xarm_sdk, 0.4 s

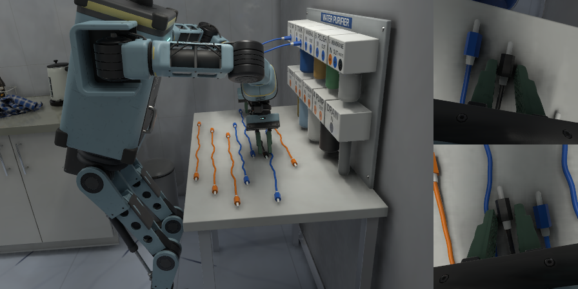R 443 -57 20, 1 -47 -88, -100 -2 0, 22. L 437 404 19, 0 48 -88, 100 1 0, 22. Base. Camera 304 -1186 529, -2 92 -39, 100 -1 -7
right.set_servo_cartesian([443.3, -57.1, 19.8, -179.9, -28.2, -89.0])
right.set_gripper_position(170)
left.set_servo_cartesian([436.8, 404.0, 19.5, 179.7, -28.4, 90.7])
left.set_gripper_position(171)
base.move(0.0, 0.0, 0.0)

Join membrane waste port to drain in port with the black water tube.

right.set_servo_cartesian([443.3, -60.3, 13.8, -179.8, -28.1, -89.1])
right.set_gripper_position(171)
left.set_servo_cartesian([436.6, 405.9, 14.1, 179.6, -28.4, 90.7])
base.move(0.1, 0.0, 0.0)
